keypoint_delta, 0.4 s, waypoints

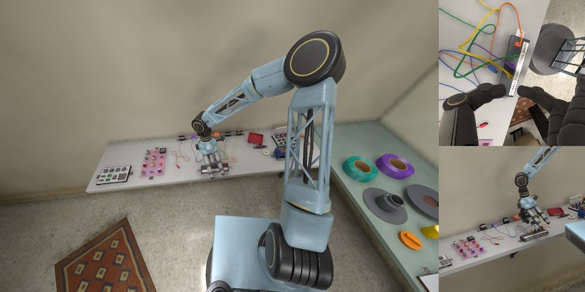R -50 735 495, 11 99 -12, 32 -15 -94, 20, tips 0 -23 158, 30 124 157, 0 20 160, -30 124 157. Camera 831, 0 77 64, 100 0 0

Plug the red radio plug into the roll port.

R471476507494500487515496499t500500500i500500500m500500500r500500500
